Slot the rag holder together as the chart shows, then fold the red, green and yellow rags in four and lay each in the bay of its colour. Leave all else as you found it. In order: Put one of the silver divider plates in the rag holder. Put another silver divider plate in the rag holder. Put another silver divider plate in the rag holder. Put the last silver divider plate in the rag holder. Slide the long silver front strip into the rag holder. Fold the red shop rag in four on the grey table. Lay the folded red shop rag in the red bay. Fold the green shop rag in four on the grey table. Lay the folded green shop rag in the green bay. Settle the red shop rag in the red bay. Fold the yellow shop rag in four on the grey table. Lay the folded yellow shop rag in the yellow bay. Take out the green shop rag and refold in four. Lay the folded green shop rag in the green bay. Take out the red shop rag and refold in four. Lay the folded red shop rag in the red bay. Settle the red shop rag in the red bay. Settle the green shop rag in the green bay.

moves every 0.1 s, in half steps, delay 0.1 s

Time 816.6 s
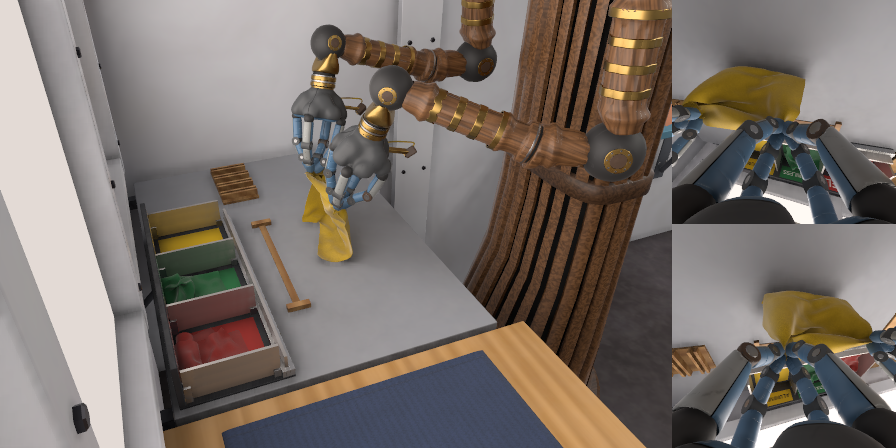C533 R490659563487594467464465413007t500488680i514502681m501515680r492499679e595612623 L506659519468594515584535459001t500508678i511501681m499488682r488502680e628613484

R567570527503500491500e548484538 L570570525504500492500
R570568528504500492500e545484537 L570570525503500491500
R571566526506500491500 L571566526504500488500
R574562527509500489500 L574560527503500486500
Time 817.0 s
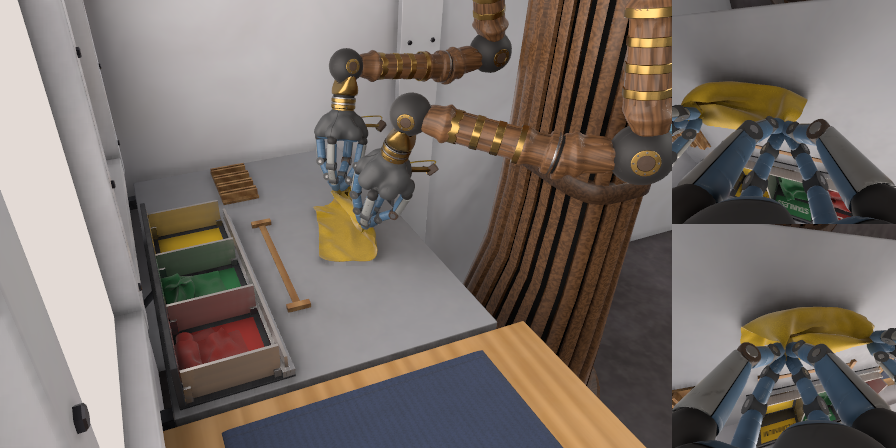C533 R505675569493595471462470412007t500488680i514502681m501515680r492499679e605608631 L522675525475595518587530460001t500508678i511501681m499488682r488502680e637611477

R574556527511500488500 L574556527500500486500
R562550520511500488500 L562550523500500483500
R542542515510502486500 L543544517502500482500
R513538505509500484500 L511538505505500482500
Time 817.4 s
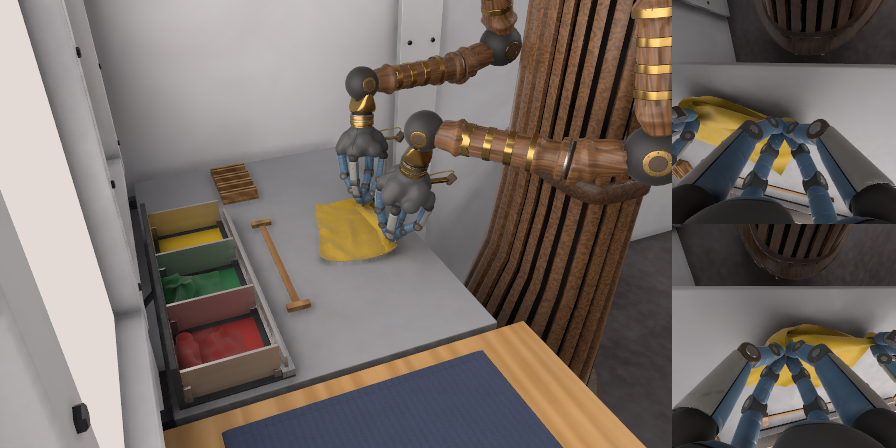C533 R518686574502598478459481411007t500488680i514502681m501515680r492499679e610606634 L535686530487597518590520461001t500508678i511501681m499488682r488502680e639610476

R491534497506500484500 L491534497505502482500
R496524498505500489500 L496522498504502488500
R509512503 L511512502
R515504504502500499500 L514506503
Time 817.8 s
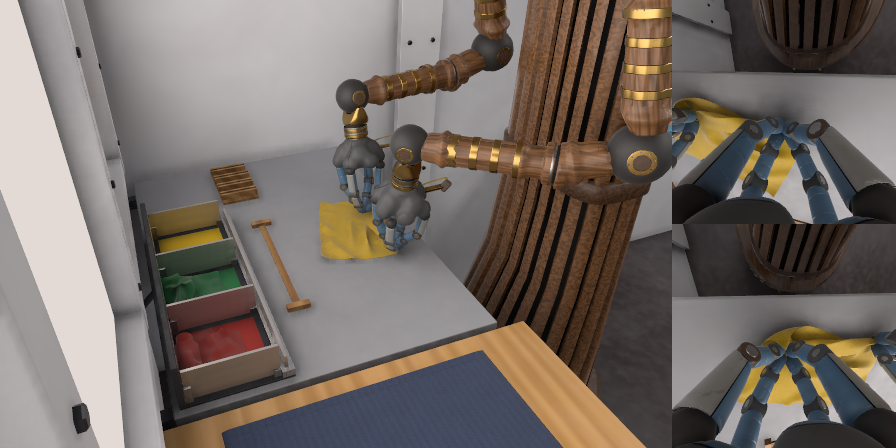C533 R518691574510598482458487410007t500488680i513503681m502514680r492499679e605608631 L535691530495598521591513461001t500508678i511500681m499487682r488502680e635611479

R509504503 L511506502500500500500
hold
hold
R500500500 L500500500500500500500
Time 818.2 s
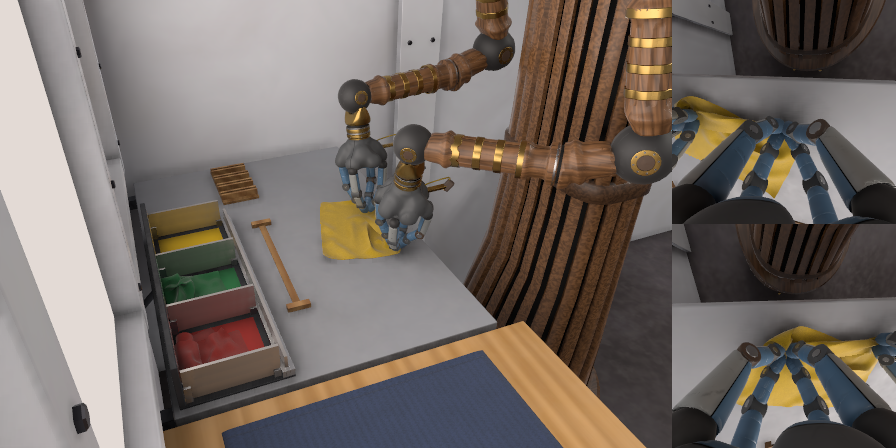C533 R519691575510598482458488410006t500488680i513503681m502514680r492500679e605608631 L536691531495598521591513461001t500508678i511500681m499487682r488502680e636611479

hold
Ri477497486
hold
L503500501
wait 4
Rt500511493i481497488m498483489r513501491 Lt500494495i482500488m501520487r516498489
Rt500497498i497497494m498497495r498501497 Lt500506499i498500494m501504493r502498495
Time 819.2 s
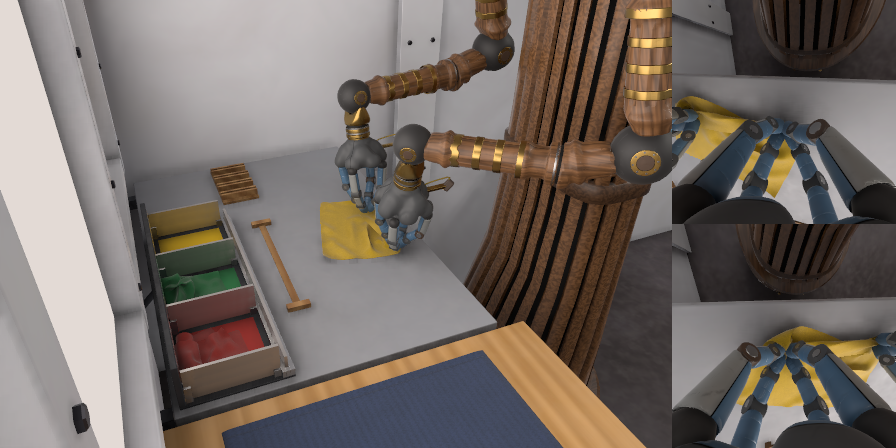C533 R519691575510598482458488410006t500488680i513503681m502514680r492499679e605608631 L536691531495598521591513461001t500508678i511500681m499487682r488502680e636611479

Rt500487499i513497497m498512498r482501500 Lt500514500i515500498m501485498r485498499
R503498501t500482499i518497499m499516499r477501501 Lt500517502i521499501m501481499r482498500
Rt500482500i521498502m499518501r477501502 Lt500516502i520499501m501480500r481499501
Rt500486500i511499502m500510501r489500501 Lt500511501i510499500m500490500r490500501
